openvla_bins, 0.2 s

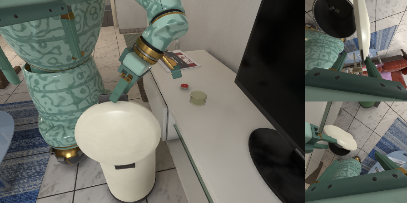R -192 -72 302, 1 79 62, -53 53 -66, 110. L -86 -23 439, -56 69 46, -25 38 -89, 56. Camera 855, -1 -79 -61

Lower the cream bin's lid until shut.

128 128 128 128 128 128 255 124 119 148 112 148 142 130
